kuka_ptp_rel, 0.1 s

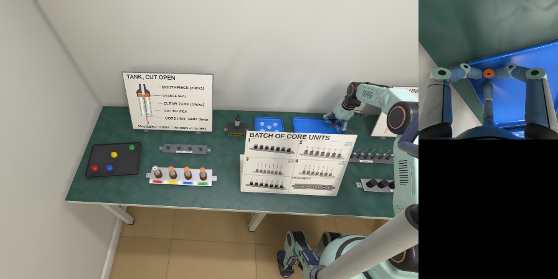R joints 5 49 68 1 52 -138, 600 -53 9, 0 0 -100, -68 73 0, 26, tips 0 -21 132, 18 11 133, -18 11 132. Torso joints 218. Base. Camera -143 568 996, 54 3 -84, 4 -100 -2

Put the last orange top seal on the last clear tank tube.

GRIP(19.5)
SET_thumb({thumb_x 0.0, thumb_y 5.5, thumb_z 0.5})
SET_index({index_x -4.7, index_y -2.6, index_z 0.0})
SET_middle({middle_x 4.1, middle_y -3.0, middle_z 1.1})
